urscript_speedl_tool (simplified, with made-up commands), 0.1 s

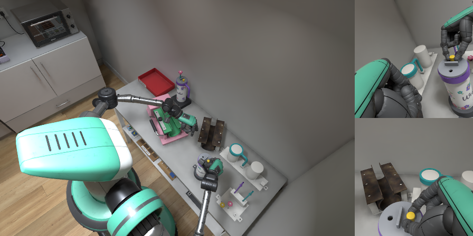R 180 1039 458, -28 78 56, 86 -5 50, 2, tips 17 35 124, 16 59 126, 7 45 63, -10 43 56, -22 41 51. L 88 986 599, 19 94 -29, -95 24 18, 0, tips 24 -46 82, 17 -48 125, 6 -43 76, -10 -40 67, -22 -38 61. Base. Camera 1265, 1 81 59, 100 -1 0

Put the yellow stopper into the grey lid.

right: speedl(in_tool([0.000, 0.000, 0.000, 0.00, 0.00, 0.00]), a=5)
right: rq_move(251)
right: set_thumb([0.010, -0.030, 0.010])
right: set_index([0.000, 0.041, 0.011])
right: set_middle([0.000, 0.000, 0.000])
right: set_ring([0.000, 0.000, 0.000])
right: set_little([0.000, 0.000, 0.000])
left: speedl(in_tool([0.000, 0.000, 0.000, 0.00, 0.00, 0.00]), a=5)
left: rq_move(255)
left: set_thumb([0.000, 0.000, 0.000])
left: set_index([0.000, 0.000, 0.000])
left: set_middle([0.000, 0.000, 0.000])
left: set_ring([0.000, 0.000, 0.000])
left: set_little([0.000, 0.000, 0.000])
set_base([0.000, 0.000, 0.00])
